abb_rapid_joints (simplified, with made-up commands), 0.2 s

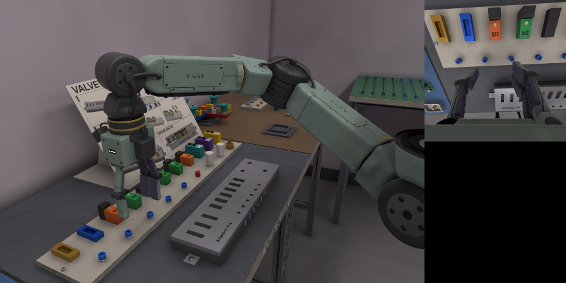R joints 35 113 -81 94 -66 97 65, 711 135 88, -1 0 -100, -5 -100 0, 66. Torso joints 575. Base. Camera 333 535 425, 43 -82 -38, -89 -46 -2
MoveAbsJ [35.2,112.5,-81.1,93.7,-66.5,97.1,64.5], v10, fine, tool0;
g_MoveTo 66.1;
Set_torso [575.4];
Set_base [0.0,0.0,0.0];

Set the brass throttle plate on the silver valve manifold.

MoveAbsJ [26.6,113.4,-86.3,84.7,-67.1,95.6,85.9], v300, fine, tool0;
